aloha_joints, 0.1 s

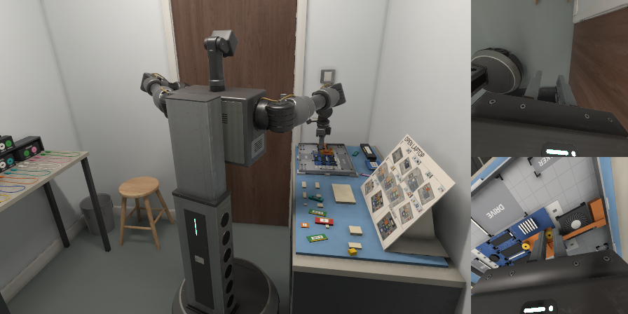R joints 94 21 -113 57 -74 14 34, 653 -285 862, 1 0 -100, 100 6 1, 14. L joints 108 61 -126 91 -70 9 -148, 490 518 880, 1 -1 -100, 100 6 1, 31. Torso joints 706. Base. Camera -951 -655 1509, 79 46 -40, 49 -87 -4
[1.891, 1.066, -2.195, 1.594, -1.214, 0.149, -2.575, 0.28, 1.633, 0.363, -1.965, 0.991, -1.283, 0.244, 0.594, 0.13, 0.706, 0.000, 0.000, 0.000]

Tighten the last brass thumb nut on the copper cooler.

[1.894, 1.065, -2.198, 1.592, -1.213, 0.152, -2.576, 0.28, 1.638, 0.357, -1.980, 0.989, -1.279, 0.257, 1.096, 0.09, 0.704, 0.000, 0.000, 0.000]
